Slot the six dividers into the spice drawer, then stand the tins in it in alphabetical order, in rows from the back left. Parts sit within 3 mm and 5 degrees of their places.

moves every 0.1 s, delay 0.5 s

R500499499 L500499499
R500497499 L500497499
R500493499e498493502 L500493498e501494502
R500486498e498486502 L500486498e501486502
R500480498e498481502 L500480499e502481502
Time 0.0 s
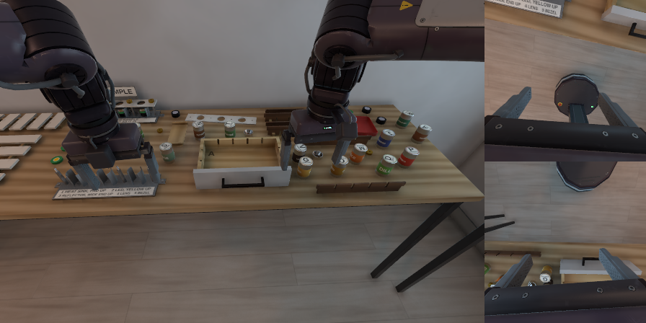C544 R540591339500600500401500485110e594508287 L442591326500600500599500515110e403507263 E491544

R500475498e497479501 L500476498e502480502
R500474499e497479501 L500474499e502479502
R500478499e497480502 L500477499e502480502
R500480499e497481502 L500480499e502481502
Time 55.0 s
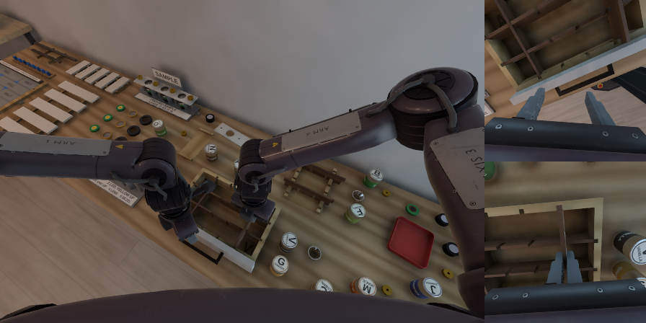C555 R509669313500600501587500450005e568555308 L465656301500600500550500414066e399556292 E500555

R501505499
R500504500
R499502501
R498502502
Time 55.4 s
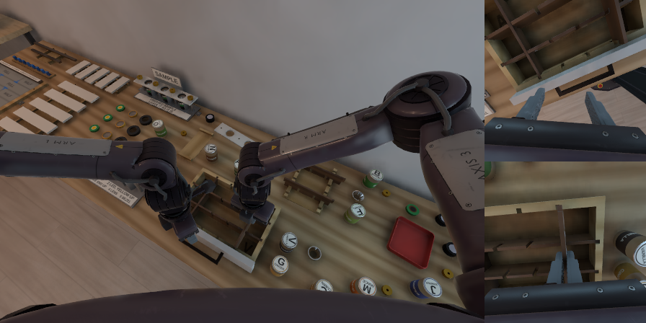C555 R509671313500600501587500450005e568557308 L465656301500600500550500414066e399556292 E500555

R499502502
R499502502
R499501499
R499499497
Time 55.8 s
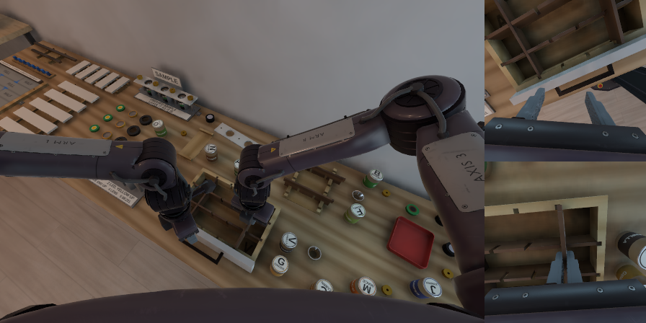C555 R509673313500600501587500450005e567558308 L465656301500600500550500414066e399556292 E500555

R500499496
R502499497
R504499498
R503500499
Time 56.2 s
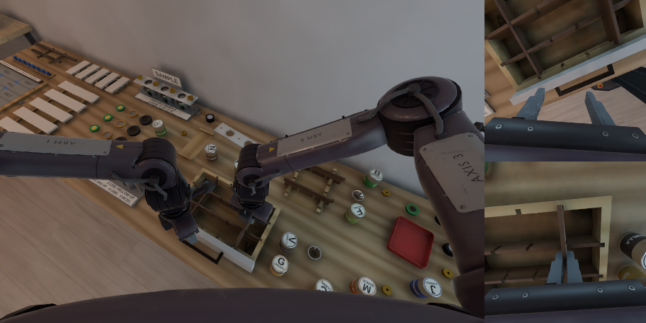C555 R508674314500600501587500450005e566559308 L465656301500600500550500414066e399556292 E500555

R501500499
R501501499
R501503499
R501505499
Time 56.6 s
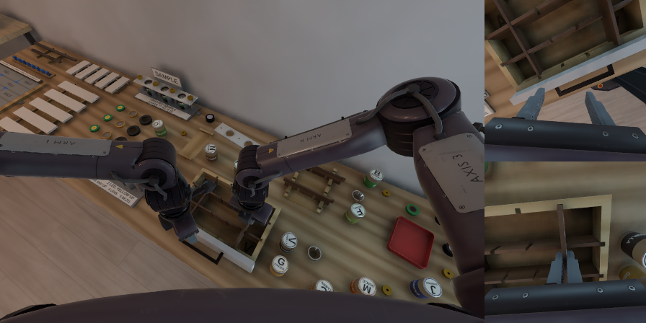C555 R508674313500600501587500450005e566559308 L465656301500600500550500414066e399556292 E500555

R501505499
R501505499
R501505499
R501505499
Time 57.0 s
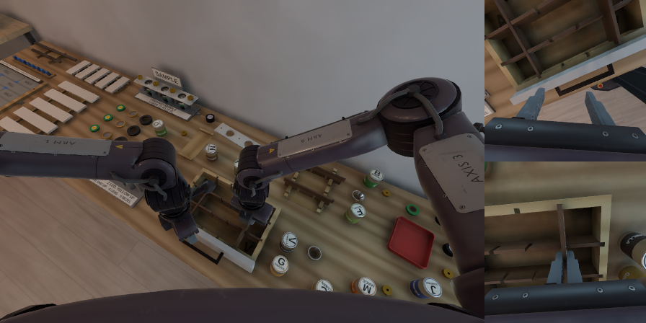C555 R509675313500600501587500450005e567559308 L465656301500600500550500414066e399556292 E500555

R501505499
R501504499
R501502499
hold
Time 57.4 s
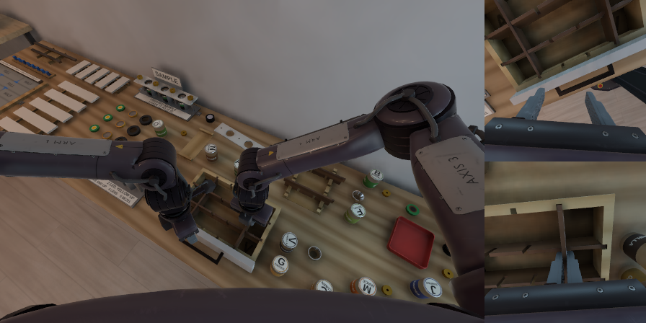C555 R509677313500600501587500450005e566561308 L465656301500600500550500414066e399556292 E500555

hold
R501499499
hold
hold
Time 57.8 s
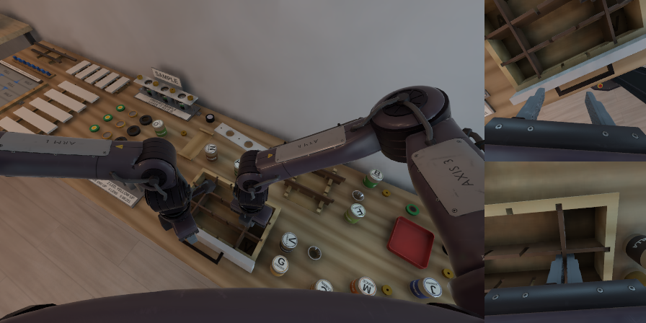C555 R509679313500600501587500450005e565562307 L465656301500600500550500414066e399556292 E500555

hold
R501500499500500500511
hold
hold
hold
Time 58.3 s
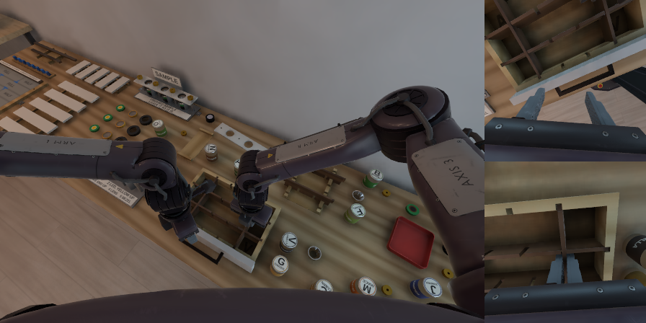C555 R509679313500600501587500450005e566562307 L465656301500600500550500414066e399556292 E500555

hold
hold
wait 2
R500487499 L506499497
R500474499 L512499496500501500500
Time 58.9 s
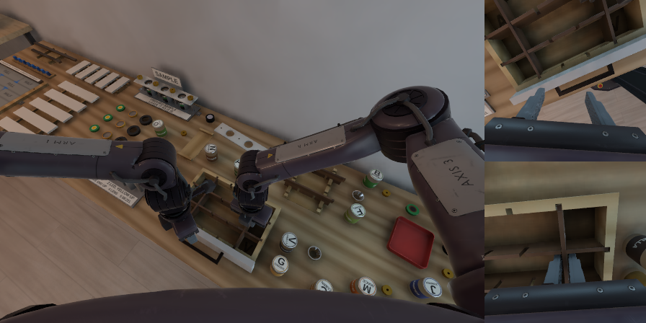C555 R509679313501600501587500450016e565562307 L465656301500600500550500414066e399556292 E500555

R501462500 L518499494500502500500
R504455500500502500503 L523500492
R511461503500508500500 L527500491500502500500
R518474508500515500500e521484497 L530499491500502500500
R522486510499518500500e521491496 L531499491500502500500
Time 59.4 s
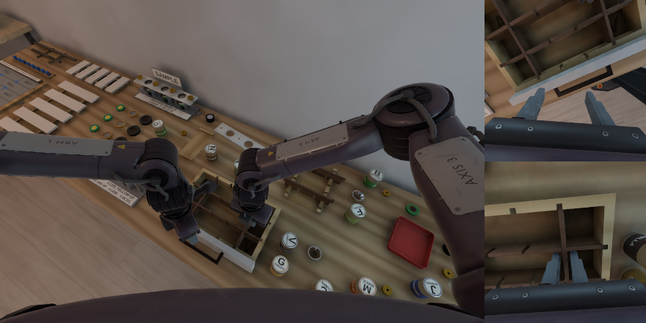C555 R508675313500600501587500450016e566561308 L467656300500600500550500413066e400556292 E500555

R523495510499518500500e519498495 L531499491500502500500e532502514
R522499510500518500500 L531499491500502500500e537493515
R522499510500518500500 L530499491500502500500e536492513
R522499510500518500500 L529500490500502500500
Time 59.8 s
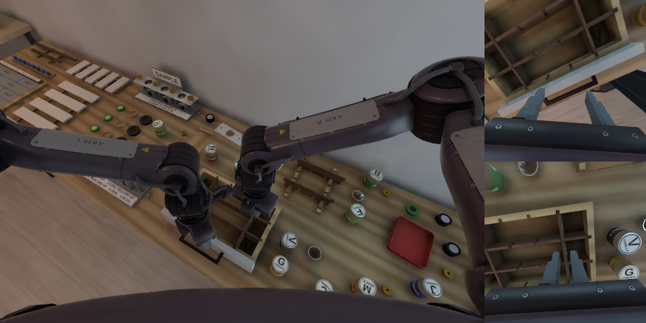C555 R511659315500600501582500443016e573551308 L477656297500600500547500412066e408559298 E500555

R521500510500519500500 L530500490500502500500
R520500510500519500500 L529499490500502500500
R521499510500518500500 L528499491500502500500e532497504
R521499510500518500500 L526500491500502500500e531490504
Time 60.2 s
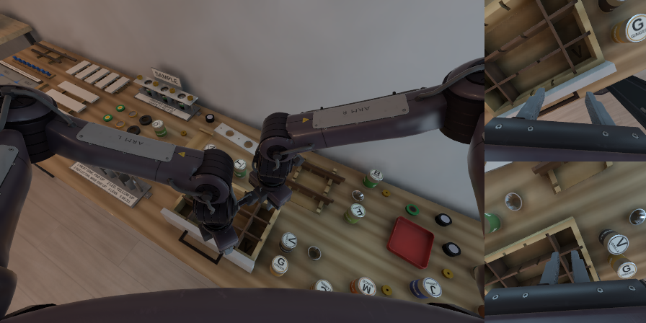C555 R520656319500600500566500425019e581549305 L489656294500600500545500411066e422559304 E500555

R521499510500518500500 L523500492501502500500e526494502
R521500509500518500500 L520499493500502499500e521500499
R521499510501518500500 L516499495
R520499510501518499500 L512500495500501500500
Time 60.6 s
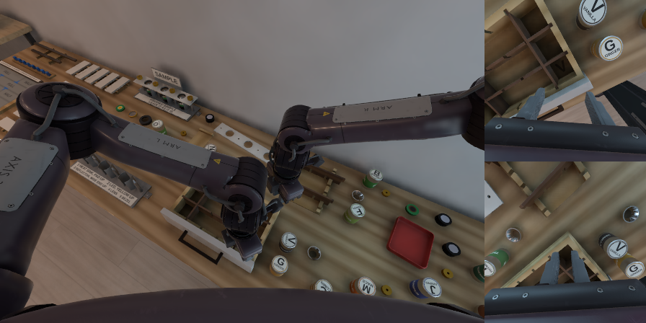C555 R530656325500600500538500407019e589550302 L503656290499600500542500409066e437560307 E500555

R520499510500518499500 L509499496
R520499510500518500500 L504499497
R520500510500519500500
R520500510500519500500
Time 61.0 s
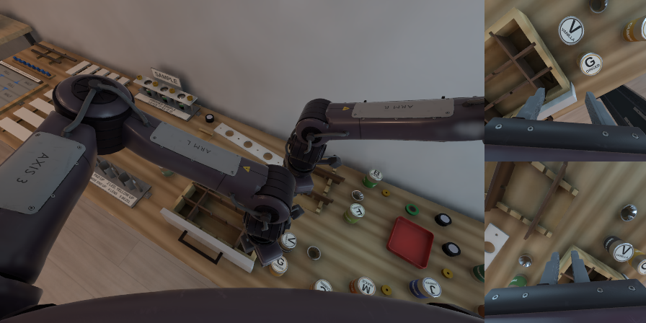C555 R540657330500600500511500401019e595551299 L513657287500600500539500408066e449558308 E500555

R520501510500518500500e506501495
R518505509500516500500e503501497
R516509508500514500500
R511513505500510500500
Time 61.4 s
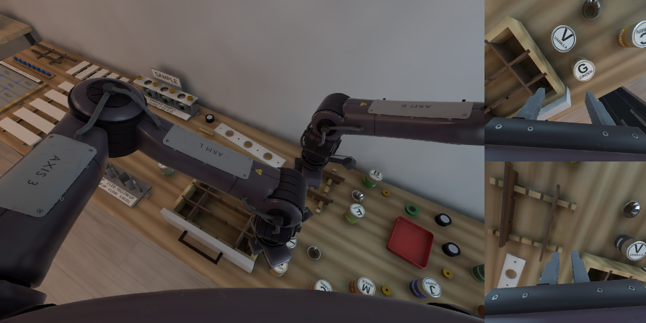C555 R550657335500600500482500402019e600552295 L517657286499600500539500408066e454559308 E500555

R506515502500506500500
R502509501
R499502499 L499499499
hold
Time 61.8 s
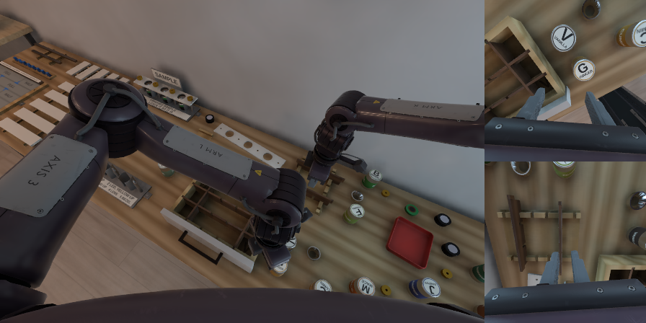C555 R558658339500600500459500409019e603553293 L517657286499600500539500408066e453559308 E500555

hold
hold
hold
hold
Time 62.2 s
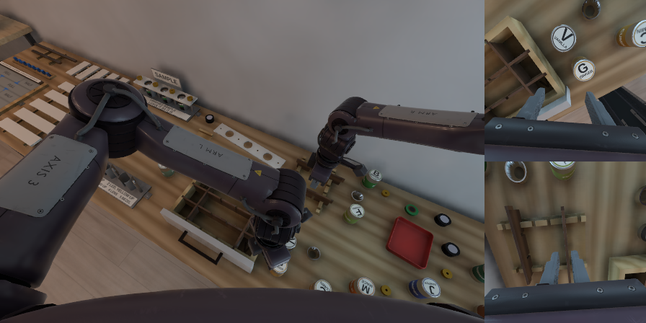C555 R561664341500600499449499414019e603556293 L517657286499600500539500408066e453559307 E500555

R498498499 L498500500
hold
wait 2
R499507498
R499516498
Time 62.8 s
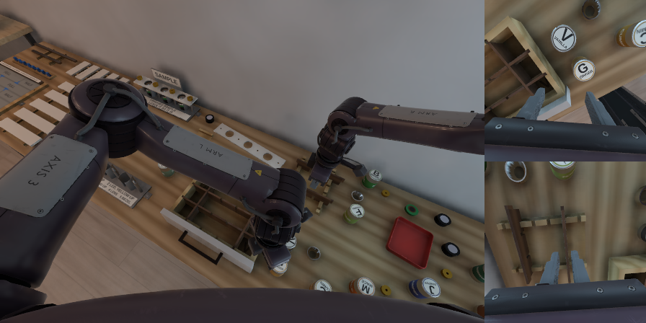C555 R561664341500600500450499414019e603556293 L517657286499600500539500408066e453559308 E500555

R499525498
R499530498
R499527499
R499520499
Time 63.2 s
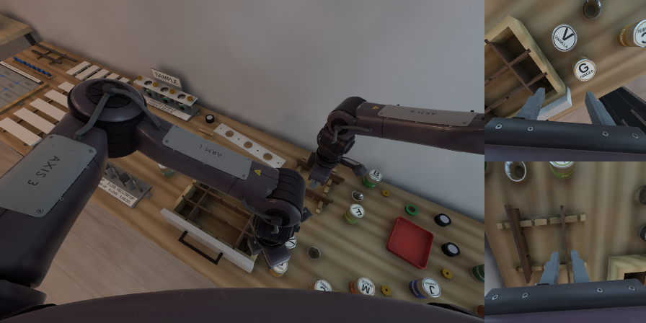C555 R561664341500600500450499414019e603556293 L516657286499600500539500408066e453559308 E500555

R499512498
R500505499
R499501499
hold
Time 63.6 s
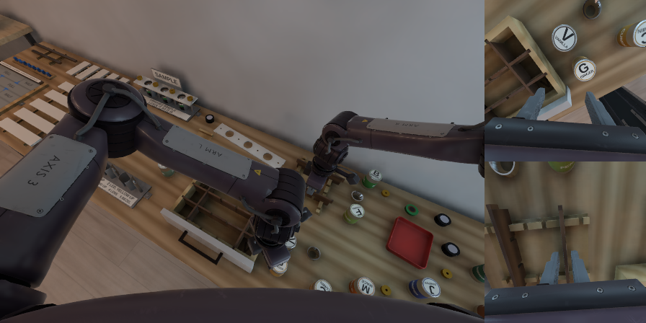C555 R561674340500600499450499414019e600562294 L516657286499600500539500408066e453559308 E500555

R499499499501499500481
hold
R500499499500500499500
hold
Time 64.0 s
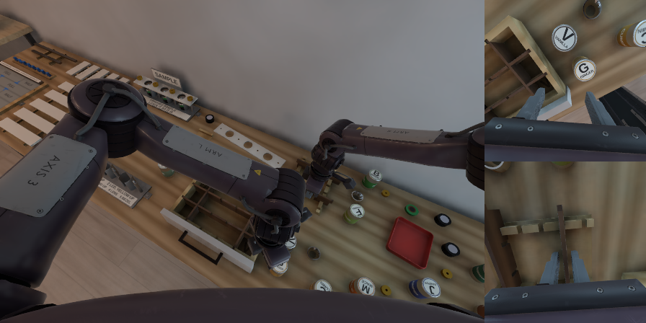C555 R561681340500600500450499414019e598566295 L516657286499600500539500408066e453559308 E500555

hold
hold
hold
hold
